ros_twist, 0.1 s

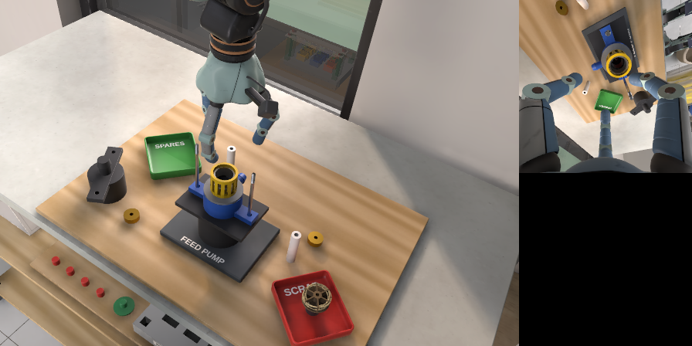R 481 -157 208, 1 0 -100, -48 88 0, 77, tips 0 -46 146, 40 23 146, -40 23 146. Camera -19 -392 689, 67 24 -71, 41 -91 9

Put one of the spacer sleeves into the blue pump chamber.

twist: {linear: {x: 0.187, y: 0.076, z: -0.117}, angular: {x: -0.01, y: 0.02, z: 0.24}}
gripper: {position: 0.078}
thumb: {thumb_x: 0.000, thumb_y: 0.000, thumb_z: 0.000}
index: {index_x: 0.000, index_y: 0.000, index_z: 0.000}
middle: {middle_x: 0.000, middle_y: 0.000, middle_z: 0.000}
